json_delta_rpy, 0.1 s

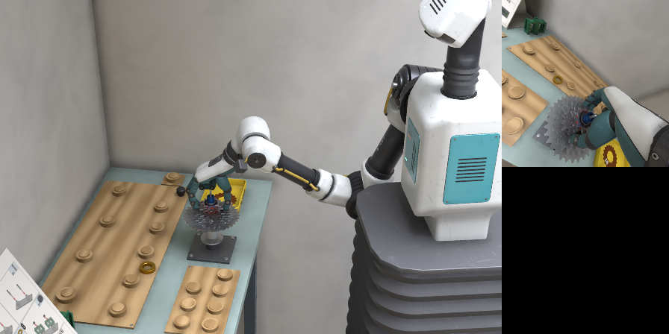R 476 -295 136, 0 -1 -100, 98 -18 0, 60, tips 17 9 125, 21 84 125, 4 83 126, -10 40 66, -22 39 59. Base. Camera 495 1291 1208, -6 -85 -52, -100 7 0

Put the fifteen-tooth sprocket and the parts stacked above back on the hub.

{"arm": {"grip": 0.47, "thumb": {"thumb_x": -0.1, "thumb_y": -4.5, "thumb_z": 0.2}, "middle": {"middle_x": -0.2, "middle_y": 3.1, "middle_z": -0.1}}}
